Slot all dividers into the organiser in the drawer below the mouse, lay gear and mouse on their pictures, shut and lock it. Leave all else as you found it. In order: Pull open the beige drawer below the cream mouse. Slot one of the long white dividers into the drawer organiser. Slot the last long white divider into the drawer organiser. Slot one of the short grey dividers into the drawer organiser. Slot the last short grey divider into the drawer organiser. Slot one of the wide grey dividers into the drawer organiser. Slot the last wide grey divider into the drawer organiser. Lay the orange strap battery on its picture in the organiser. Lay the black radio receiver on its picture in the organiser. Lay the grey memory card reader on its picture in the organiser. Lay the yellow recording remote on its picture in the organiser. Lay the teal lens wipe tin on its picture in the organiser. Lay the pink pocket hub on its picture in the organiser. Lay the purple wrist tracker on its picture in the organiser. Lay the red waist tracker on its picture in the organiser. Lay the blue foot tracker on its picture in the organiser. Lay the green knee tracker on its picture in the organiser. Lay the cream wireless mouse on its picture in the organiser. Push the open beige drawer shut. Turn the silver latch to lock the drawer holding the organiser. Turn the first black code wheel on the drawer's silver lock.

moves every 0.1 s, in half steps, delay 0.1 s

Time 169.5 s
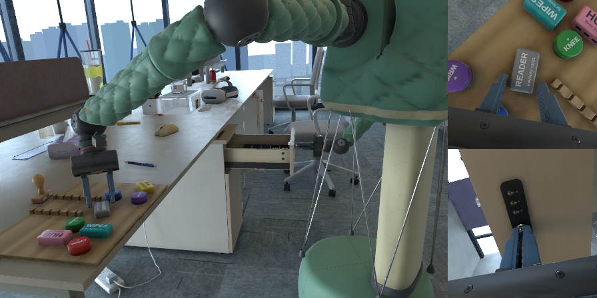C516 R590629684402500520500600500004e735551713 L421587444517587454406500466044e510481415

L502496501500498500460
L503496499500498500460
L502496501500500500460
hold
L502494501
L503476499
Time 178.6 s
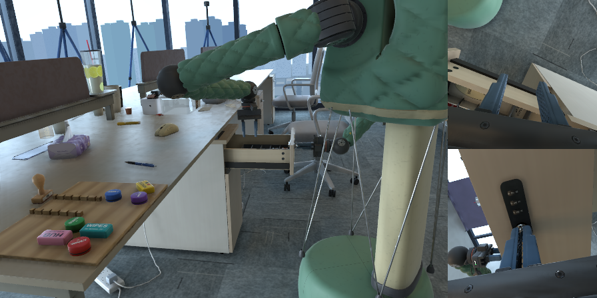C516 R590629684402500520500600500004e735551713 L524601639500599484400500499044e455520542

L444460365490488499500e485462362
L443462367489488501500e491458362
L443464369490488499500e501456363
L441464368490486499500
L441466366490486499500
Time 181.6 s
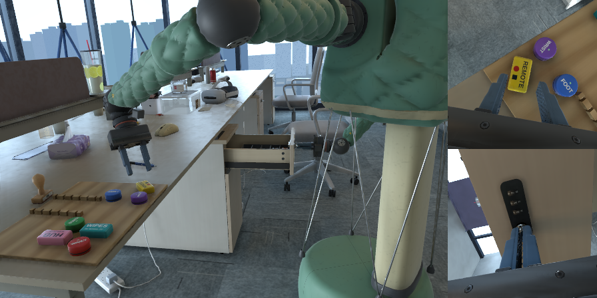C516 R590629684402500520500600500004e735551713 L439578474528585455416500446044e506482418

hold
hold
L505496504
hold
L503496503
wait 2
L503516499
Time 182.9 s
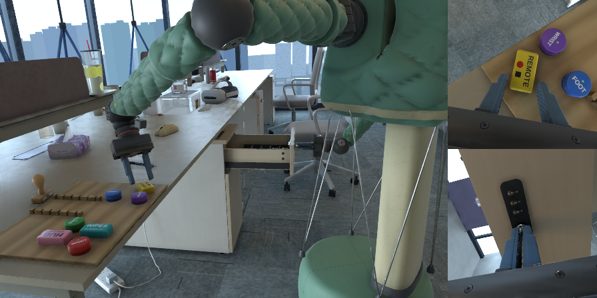C516 R590629684402500520500600500004e735551713 L439587475528585455416500446044e503482420

hold
L502496501
L502496501500500500460
L502498501500500500460
L502496501500500500460
L502496501500500500460
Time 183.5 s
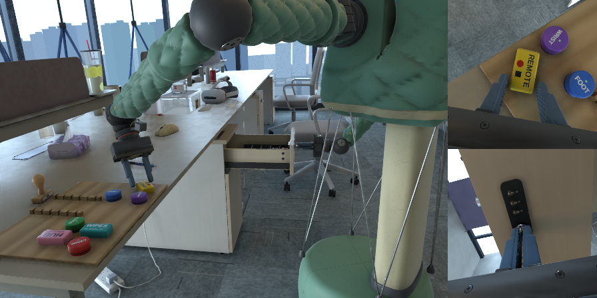C516 R590629684402500520500600500004e735551713 L439587475528585455416500446033e503483420

L502496501500500500490
L503496499500500500490
L503492499500500500490
L502474501
L506454506
L523438533503504503500
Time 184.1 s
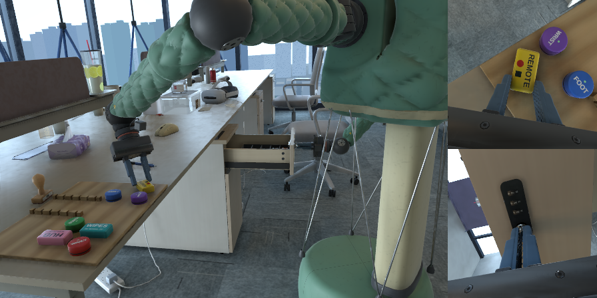C516 R590629684402500520500600500004e735551713 L439584475529585455416500446033e504482419

L543434567505508504500e509500492
L559452600507512504500e492508506
L564478616508512503500e472512520
L569496627508512503500e455514533
L567504626508512503500
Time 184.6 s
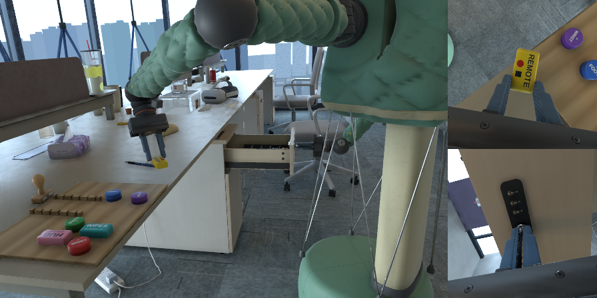C516 R590629684402500520500600500004e735551713 L451574497522588457411500454033e502483421

L567510626509512503500
L566512630509512503500
L562512628509512503500
L562514630509512503500
L559516627508510503500e420524589
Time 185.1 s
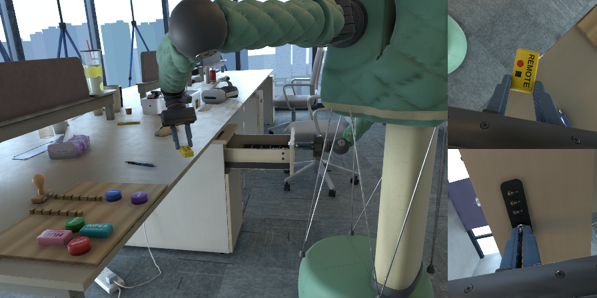C516 R590629684402500520500600500004e735551713 L467577530514591462407500464033e485488436

L558516629508512503500e418526601
L557516631510512501500e421528611
L557520631510512501500e425534616
L554520630510512501500e430532622
L553520632509512503500
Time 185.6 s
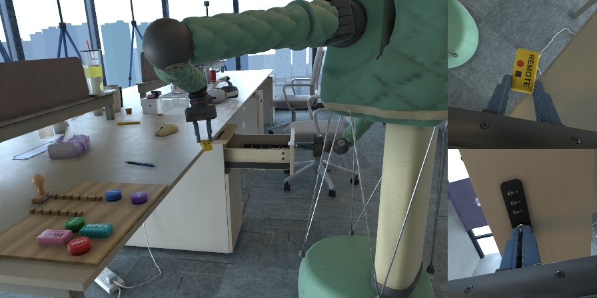C516 R590629684402500520500600500004e735551713 L482582563509594467403500474033e466496464

L551520631509512503500
L552522635510512501500
L548522632510512501500e459536642
L548524634510512501500e466534647
L546522634510512501500e474532645
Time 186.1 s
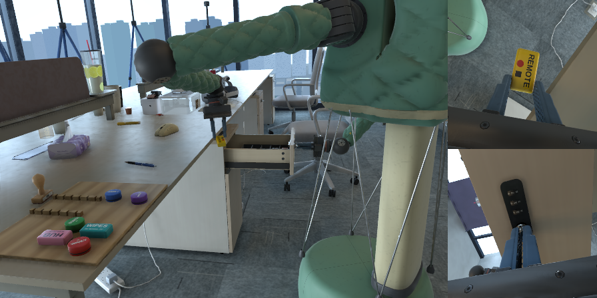C516 R590629684402500520500600500004e735551713 L493588594505596473401500483033e455504492

L545524631510512501500
L543524635510514501500
L540526632510512501500
L542526634511512499500e509534636
L540528632511512499500e515530632
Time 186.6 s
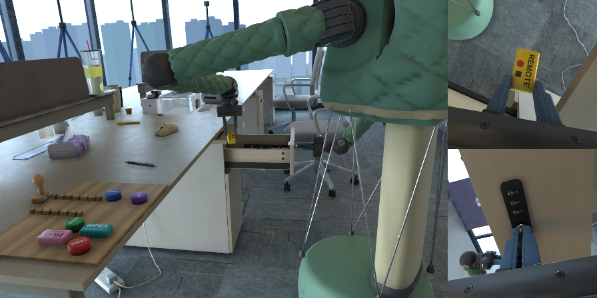C516 R590629684402500520500600500004e735551713 L506596632501598481400500496033e453515535

L536528632510512501500e523532628
L535530634510512501500e530534626
L531530633511512499500e535530621
L531532635511512499500e541532617
L528536630511512499500e547532613
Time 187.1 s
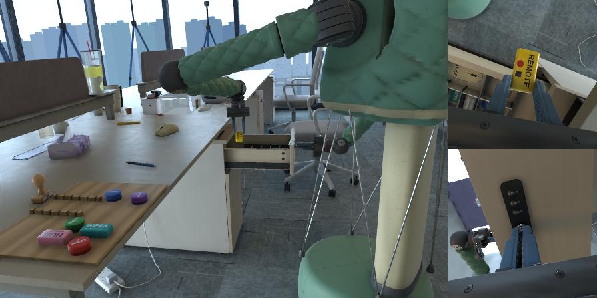C516 R590629684402500520500600500004e735551713 L515603664500599488400500506033e458520561

L529540634511514499500e553534613
L524546630511514499500e559534608
L522550623511512499500e562536599
L515558600511510499500e558538579
L510564571508508501500
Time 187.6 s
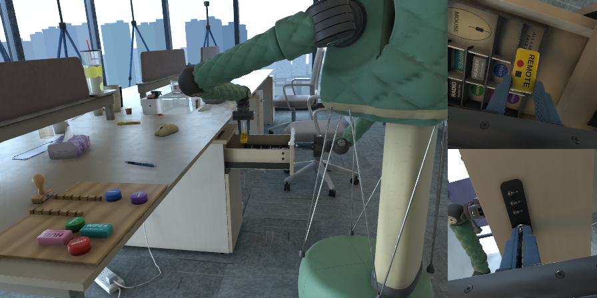C516 R590629684402500520500600500004e735551713 L523616701500600497402501518033e474530592

L502556537
L496538511
L493518496
hold
L499498497
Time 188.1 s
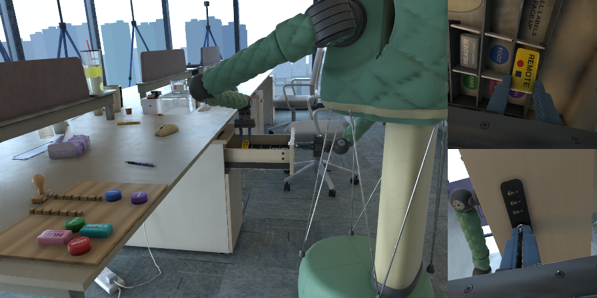C516 R590629684402500520500600500004e735551713 L524627708500600499402500520033e479535596

hold
L499500497
L497512497
L496526494503500499500
L497538495
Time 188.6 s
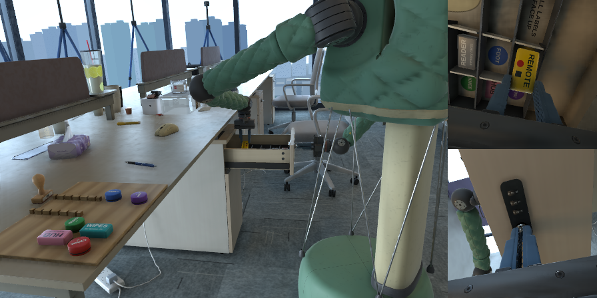C516 R590629684402500520500600500004e735551713 L523630708500600500402500520033e479537595

L499540496
L501534498e516516514
L499522497
L501510498
L501502498
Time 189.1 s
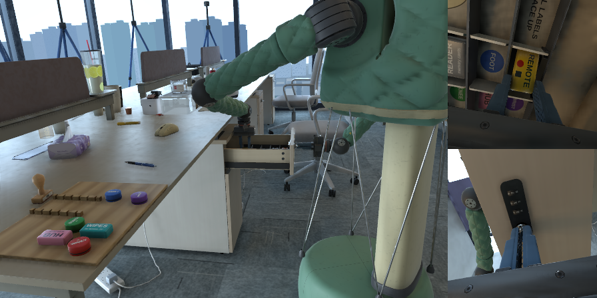C516 R590629684402500520500600500004e735551713 L523638708500600500402500520033e481540596

hold
hold
L501500498500500500510
hold
hold
hold
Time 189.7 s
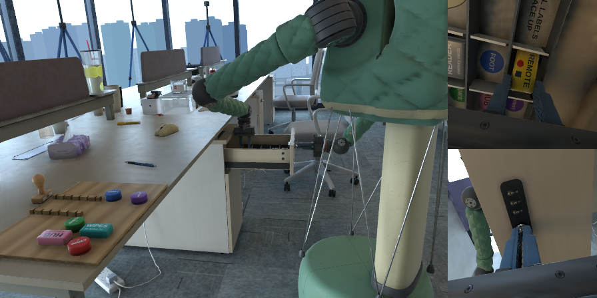C516 R590629684402500520500600500004e735551713 L523638708500600500402500520043e482540596

L501496498
hold
L501484498
L501464498
L497440478500496500500
L493420439496488501500
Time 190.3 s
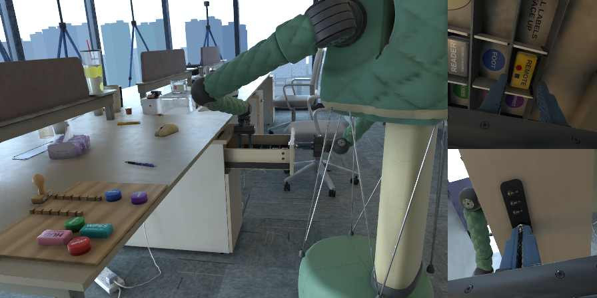C516 R590629684402500520500600500004e735551713 L523632707500600500402500520043e479538594

L486414398494482500500e441460430
L484424372494480500500e438464409
L479438360494478500500e442470396
L479448354492478499500e448476390
L477452353490478499500e454476385
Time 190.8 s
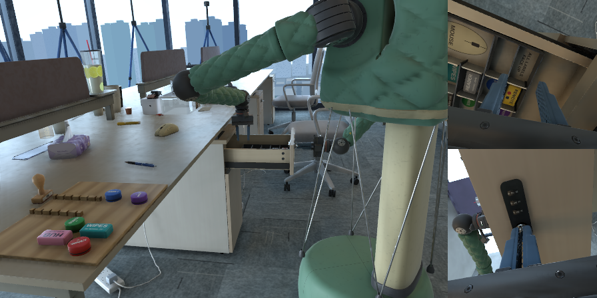C516 R590629684402500520500600500004e735551713 L518614676500600495400500502043e463528569

L474454350490478499500e458476378
L472456349492476499500e464474374
L471460353492478499500e471474372
L471462349492478499500e478472364
L470464351492478497500e486470360
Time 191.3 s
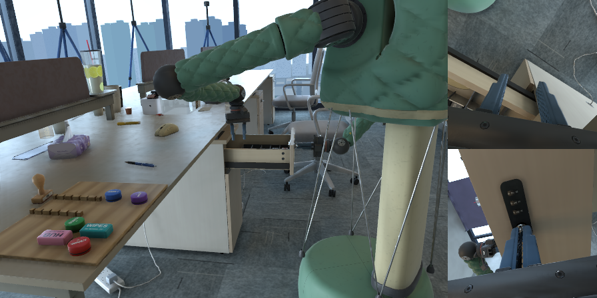C516 R590629684402500520500600500004e735551713 L512605643502599490401500485043e455522543

L468466350491476497500e493468356
L467468354491478497500e502466357
L465468353492478497500e512460352
L465470353492478497500e521460349
L462470350492478497500e531454344
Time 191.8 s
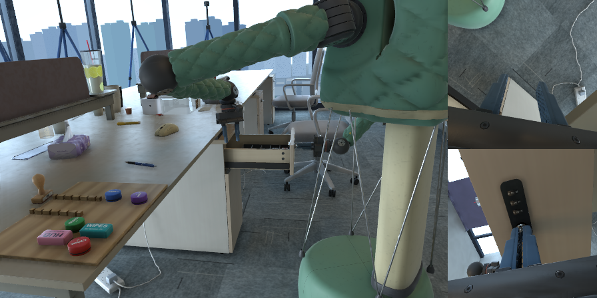C516 R590629684402500520500600500004e735551713 L503596605506599484406500465043e454513505

L462472354492478497500e541454351
L460472356492478497500e552452351
L459474358493478496500e562448354
L459474358493478496500
L458474360493478496500
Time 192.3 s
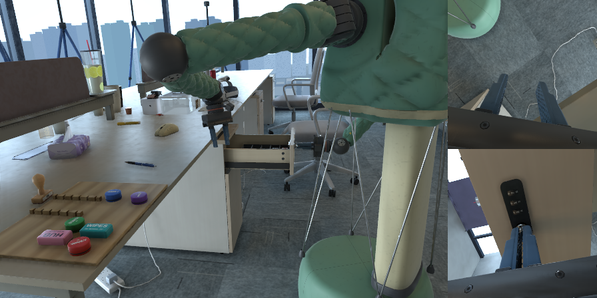C516 R590629684402500520500600500004e735551713 L492589565513597481416501446043e471497456

L457476359493478496500
L456476361492478497500
L454478360493478496500
L452478361493478496500
L449480363493478496500
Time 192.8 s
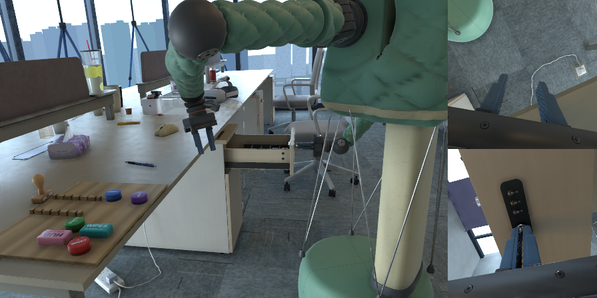C516 R590629684402500520500600500004e735551713 L480584528521595479428501430043e496484426

L451480363495480496500e585466434
L448480360495480496500e585472440
L447480362495478496500e575478453
L445482363494478494500e561474463
L443484367496478494500e552478471
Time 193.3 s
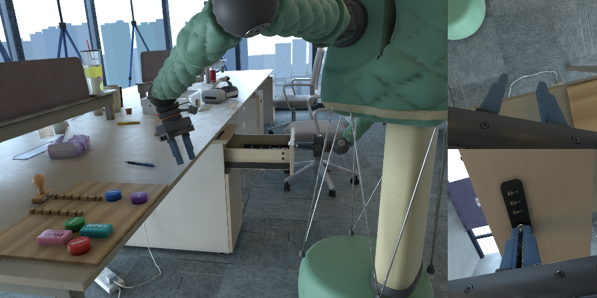C516 R590629684402500520500600500004e735551713 L466579493530593480443501418043e517476411

L441484366496478494500e544482477
L441486368496480494500e530492485
L437486367495480496500e523494489
L437488367495478496500e510500495
L436490371496478494500
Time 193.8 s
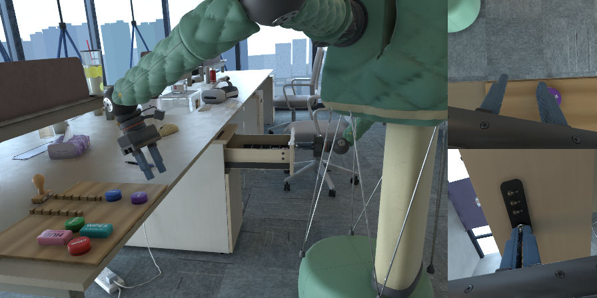C516 R590629684402500520500600500004e734551713 L451577462537591483458501409043e525473407

L432492370496478494500
L428494375496478494500e472510514
L427496377497480495500e465518518
L431498386497482495500
L436502401497482495500
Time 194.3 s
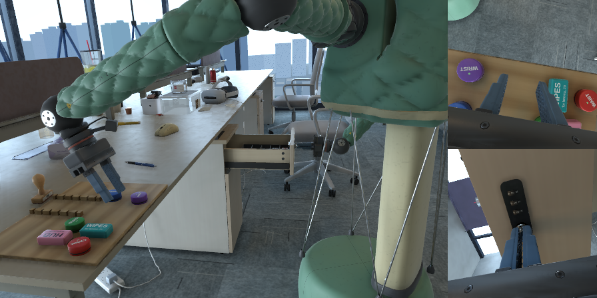C516 R590629684402500520500600500004e735551713 L431576426546588491478501402043e519476410

L450506428497486497500
L467508455498492499500
L484504478
L494500492
L500498500498500499500
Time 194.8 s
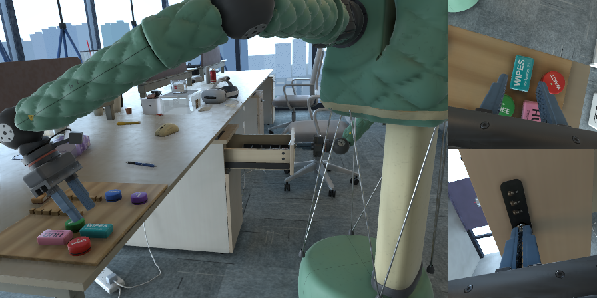C516 R590629684402500520500600500004e735551713 L423578414548587493485501401043e512478414

hold
hold
L504516501499498502500
L504536501
L504544501
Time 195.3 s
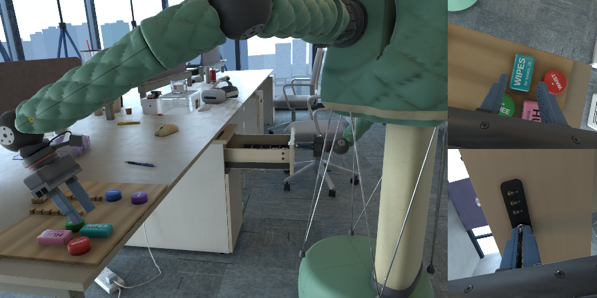C516 R590629684402500520500600500004e735551713 L423581415549587493486500401043e511478414

L502536501
L502520501
hold
hold
hold
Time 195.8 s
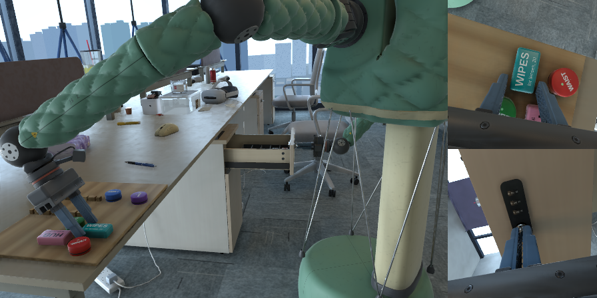C516 R590629684402500520500600500004e735551713 L423587415548587493486500401043e508479416

hold
L502496501500500500460
L502496501500500500460
L502496501500500500460
L502496501500500500467
L502492501
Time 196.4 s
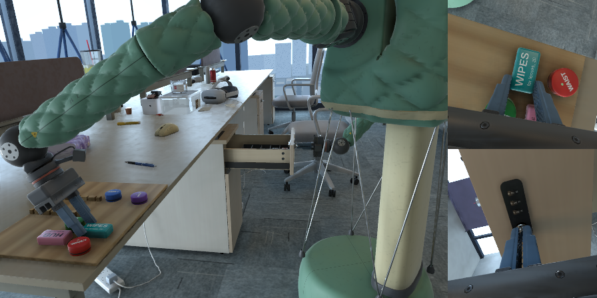C516 R590629684402500520500600500004e735551713 L423587415549587493486500401033e508479416

L502474501
L506452506
L524436535501506503500e540486475
L546430570501514504500e556484466
L564446604500520506500e562482466
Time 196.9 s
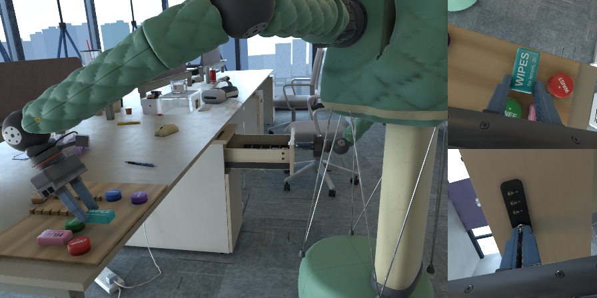C516 R590629684402500520500600500004e735551713 L427576422546588491482499402033e517476411

L573474622502522507500e544486477
L576496631503522505500e528490486
L577504635504522506500e518492491
L578510638504522506500e508500496
L575508635504522506500
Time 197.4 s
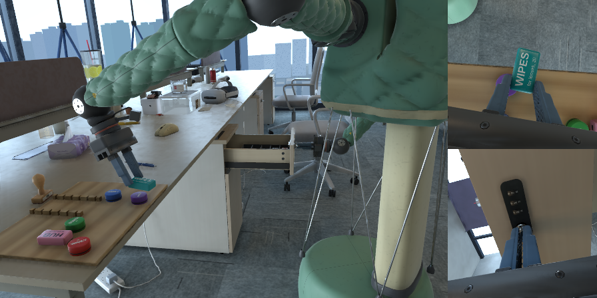C516 R590629684402500520500600500004e734551713 L446574454538591484463499407033e525473407

L578510640504522506500
L574512637505522504500e472508514
L574514639505522504500e462516519
L573516641505522504500e452524524
L574514639504522506500
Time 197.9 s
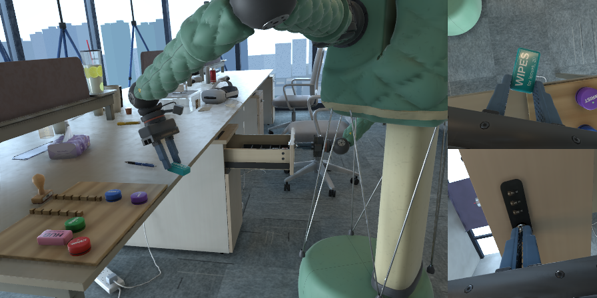C516 R590629684402500520500600500004e735551713 L464578489530593480445499416033e519476410

L573516641504522506500
L572514638505522504500
L569516639507522504500
L571516640507522504500
L571516640507522504500
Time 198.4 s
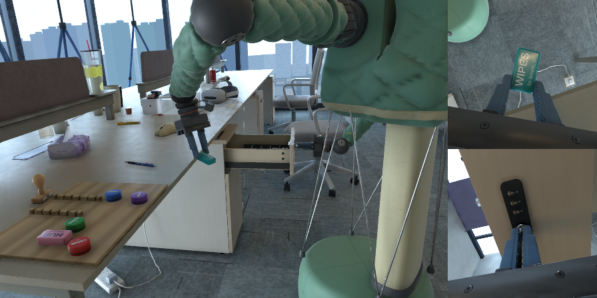C516 R590629684402500520500600500004e735552713 L482583525521595478429500429033e498483424

L568516637505522504500
L567516639505522504500e392554616
L567516641507524504500
L568516643507524504500
L570518637508522503500
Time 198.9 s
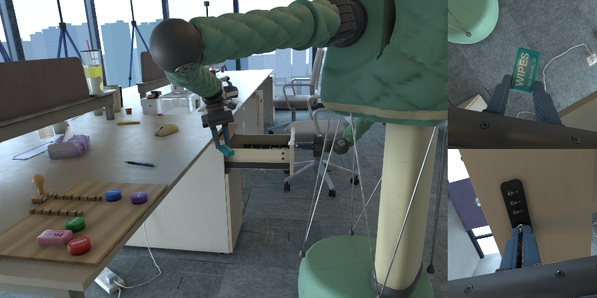C516 R590629684402500520500600500004e735551713 L498587558514597479418500443033e477494447

L567518639508522503500e420560663
L566518638508522503500e432558671
L565518640507522504500e444558680
L567520641508522503500e459558680
L567518641508522503500e473556681
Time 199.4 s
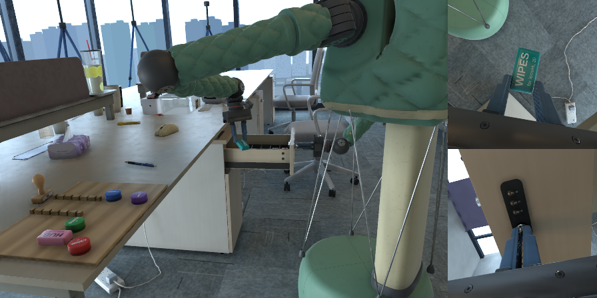C516 R590629684402500520500600500004e735551713 L517593598507598483407500463033e456513498

L566520638508522503500e487552677
L564520637508522503500e499546673
L562522641508522501500e510540670
L563522639508522501500e519534663
L562524637508522501500
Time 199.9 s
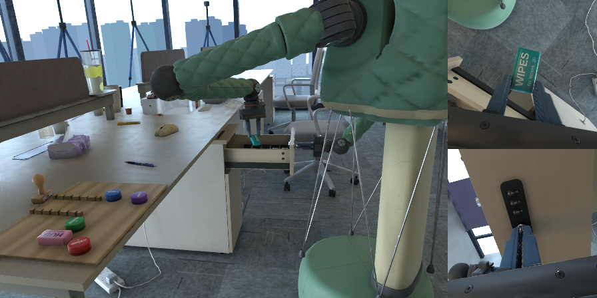C516 R590629684402500520500600500004e735551713 L531599630503599487402500479033e455522535

L561526639508524501500
L560528642508522501500
L560530641510522501500e553526638
L560534641511522499500e560522634
L558536635509522499500e566522623
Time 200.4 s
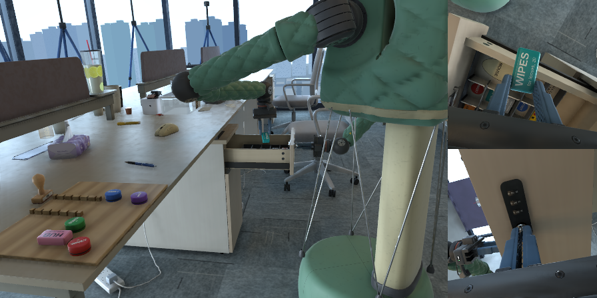C516 R590629684402500520500600500004e735551713 L549607671500600494400500502033e468531580

L555544632509522499500e573528615
L550552622508522501500e576530601
L540564600509520499500e569534578
L525566570507516498500
L510558533504508499500
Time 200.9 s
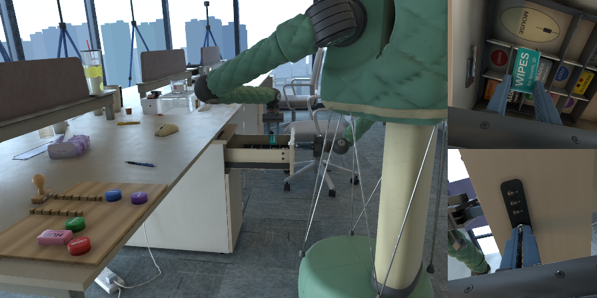C516 R590629684402500520500600500004e735551713 L562622699501600499402501520033e486538603

L499540508
L495520496
hold
hold
hold
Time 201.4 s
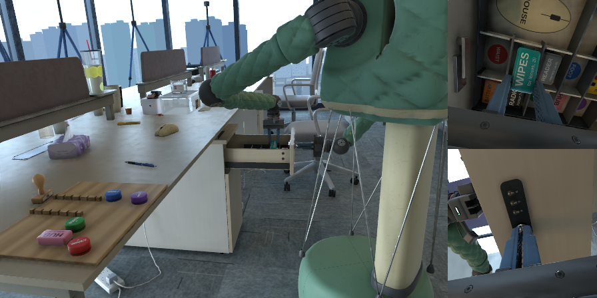C516 R590629684402500520500600500004e735551713 L562628700500600500402500521033e487541603

hold
hold
L499498496
L497498495
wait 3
L503510499
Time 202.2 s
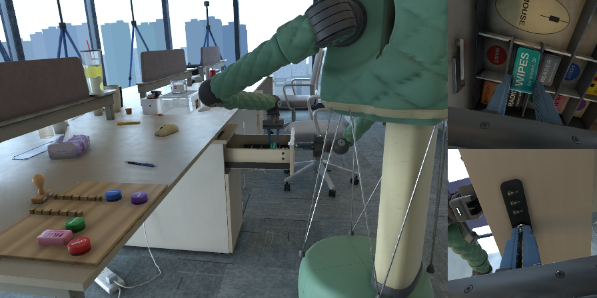C516 R590629684402500520500600500004e735551713 L561628700500600500402500521033e487541603

L504526499
L505536497
L501536498
L499532497
L501522498e512510508
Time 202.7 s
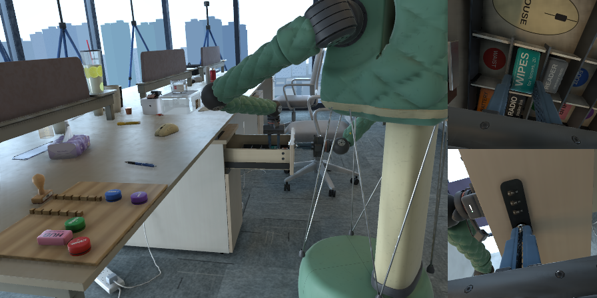C516 R590629684402500520500600500004e735551713 L562636700500600500402500521033e490546602

L501512498
hold
hold
L499498497500500500510
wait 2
L501498498
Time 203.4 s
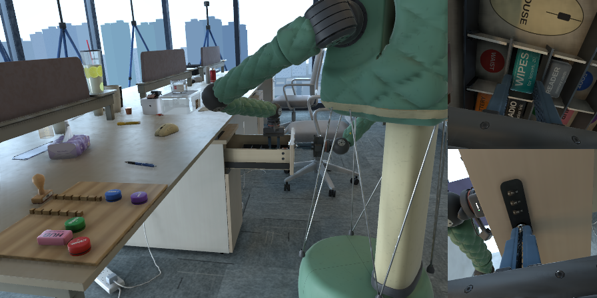C516 R590629684402500520500600500004e735551713 L562638700500600500402500521037e490546603

L501494498
L501476498
L498452493500498500500
L486426461499492502500
L469412424496484501500e441460451
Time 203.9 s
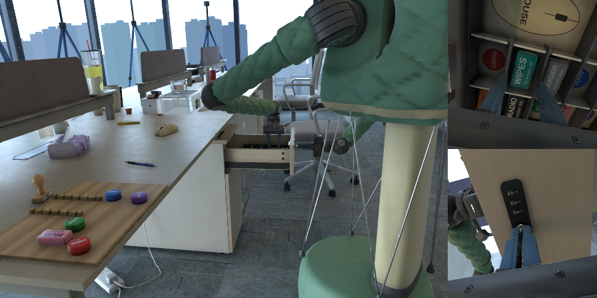C516 R590629684402500520500600500004e735551713 L562634700500600500402500520043e489544602

L451412389494480500500e425458422
L443424369494478500500e425464403
L438434357491478501500e427472385
L437440354492476499500e432470376
L436446352492476499500e438468370
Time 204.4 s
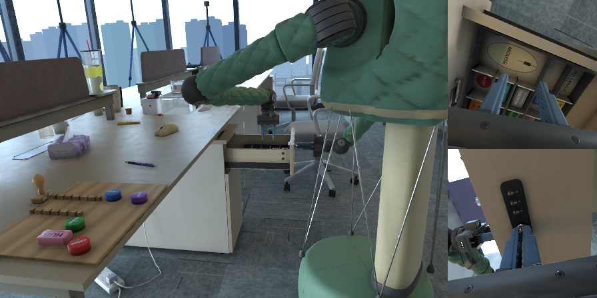C516 R590629684402500520500600500004e735551713 L548613669500600495400500502043e467533574

L436450356492476499500e447466368
L433452353492476499500e453464358
L431454353490478499500e460462349
L431458353490478499500e469458342
L431460353492476499500e479454335
